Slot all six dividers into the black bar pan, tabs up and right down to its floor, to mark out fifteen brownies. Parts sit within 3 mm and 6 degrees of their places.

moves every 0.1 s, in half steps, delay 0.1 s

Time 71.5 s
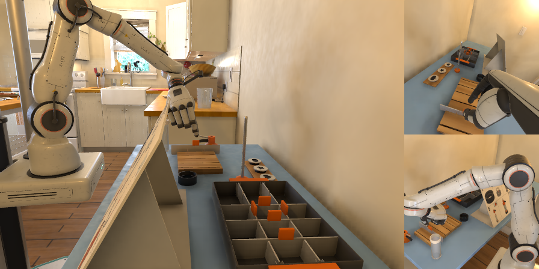C514 R494556495533594500501500400006t522547676i522586679m509562606r486557594l469555585e397451468

R499504498
hold
hold
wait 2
R499498496
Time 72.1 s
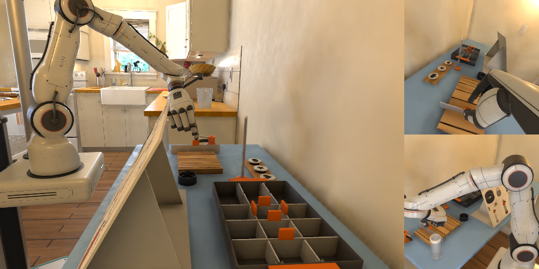C514 R494558495533594501501501400006t522547676i522586679m509562606r486557594l469555585e398452469

R501498494
hold
hold
hold
R499510498t500503501i500494500
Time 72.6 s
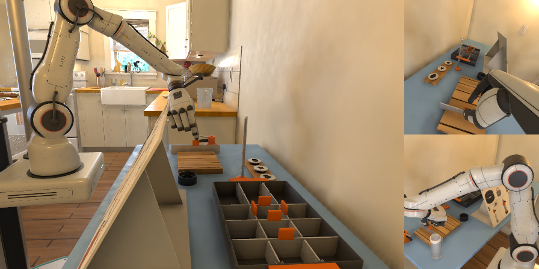C514 R494558495533594501501501400006t522547676i522586679m509562606r486557594l469555585e398452469

R498522501
R497530499t500504500i501493500
R499530498t500506500i501493500
R499520498t500506500i501493500
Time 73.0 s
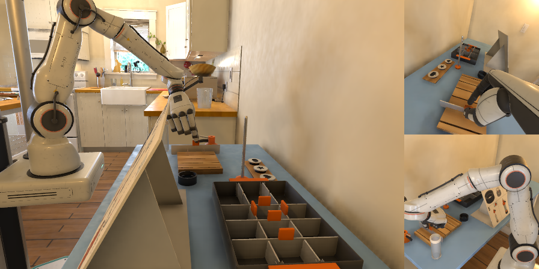C514 R494562495533594501501501400000t522550677i523581679m509562606r486557594l469555585e399452470

R499506498
R499500498t500504498i501493497r500500499
Rt501511496i502487495m500500496r500500496l501501497
Rt501518493i503481492m500499495l501501496
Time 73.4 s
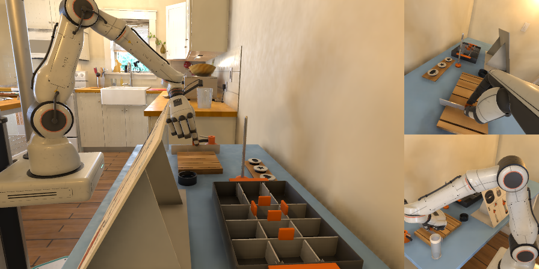C514 R494565495533594501501501400000t522553678i523576679m509562606r486557594l469555585e400453471

Rt502520493r500500496
R499496498i504480492m500500495r500500496l501501496
R499486498m500500495r500500496
R499472498r500501496l501501497
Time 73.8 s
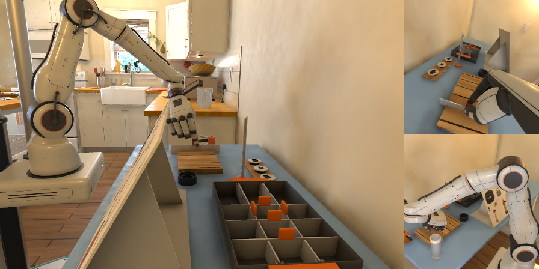C514 R494565495533594501501501400000t522554676i523576678m509561600r486557589l470557580e400453471

R499454498m500500496r500501496l500501497
R500438493m500500496r500501496l500501497
R509426473
R519420449m500501496r500501496l500501497
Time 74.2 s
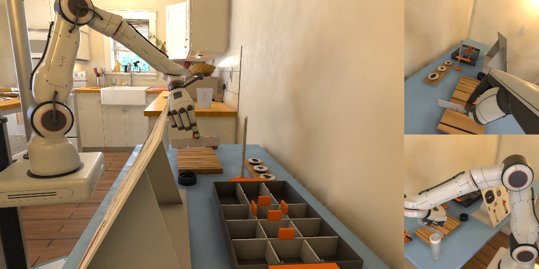C514 R495556495533594502501501400000t522554676i525576679m509562594r486558584l470558576e397451468

R529426428
R533436419498502501500
R533438416m500502498r499502499
R531436420
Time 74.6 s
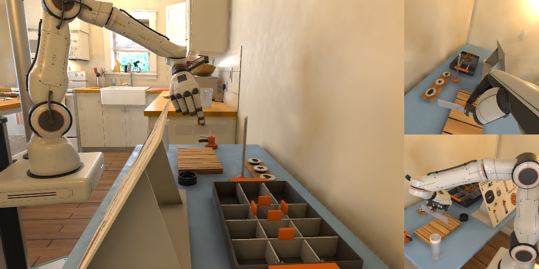C514 R500540480532595502501501400000t522554676i525576679m509563590r486559580l469559573e391449461

R529430421
R530426423
R529426424499502498500
R530428425
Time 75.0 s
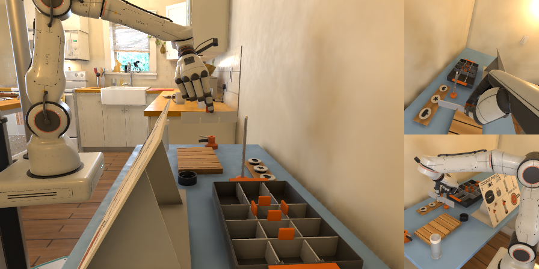C514 R508525463532595502501502400000t522554676i525576679m509564589r486560580l469559573e388449457

R529428424
R530430423497502499500
R533438416
R536452412
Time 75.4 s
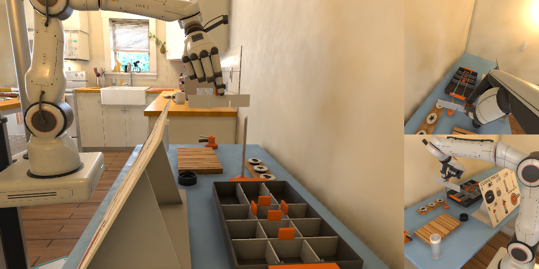C514 R514509447532595502500502400000t522554676i525576679m509564589r486560580l469559573e389449455

R537472406498502497500
R537498404
R535530408499502498500t503519494r500501499
R532554417
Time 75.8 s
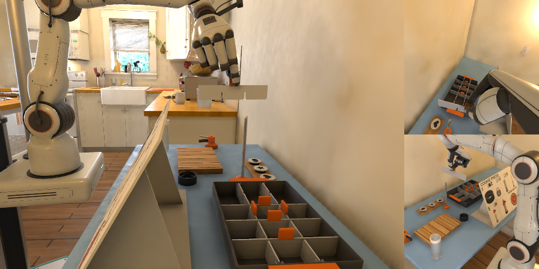C514 R523503426532595501500501400000t522554676i525576679m509564589r486560580l469559573e395450453

R528574429
R525584436498502497500
R520590444
R518594450
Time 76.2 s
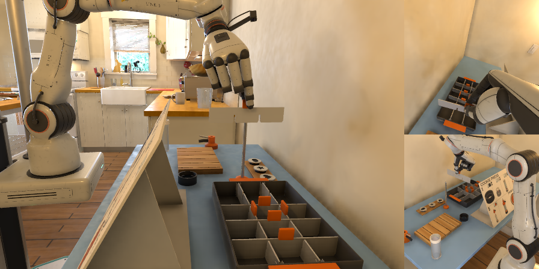C514 R530517410532595501499501400000t523555677i525576679m509564589r486561580l469559573e403451450

R516596456
R516598459
R511588469
R507572478
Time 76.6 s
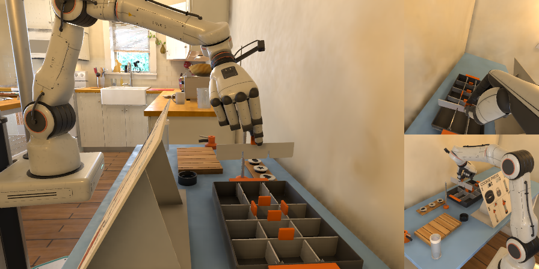C514 R534538399532595501499501400000t523555677i525576679m509564589r486561580l469559573e410454447

R503552491
R499536496
R497518499
hold
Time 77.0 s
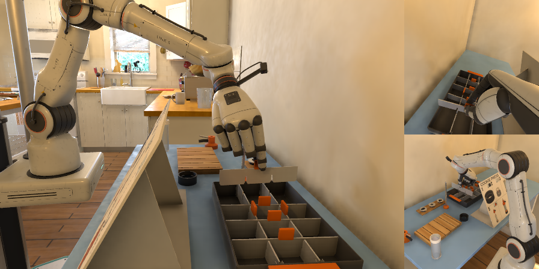C514 R536550395533594500498501400000t523555677i525576679m509564589r486561580l469559573e415456445

hold
hold
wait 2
R497498502
hold
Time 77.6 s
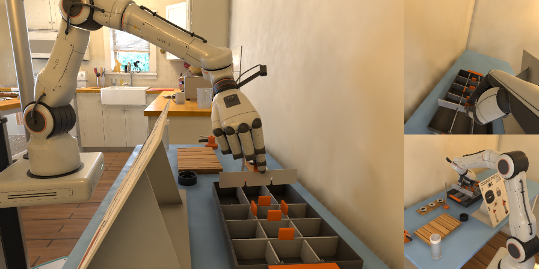C514 R536551395533594500498501400000t523555677i525576679m509564589r486561580l469559573e415457445

hold
hold
R500500500499504506500t504519493
R502502499500510514500
R503506501501510516500
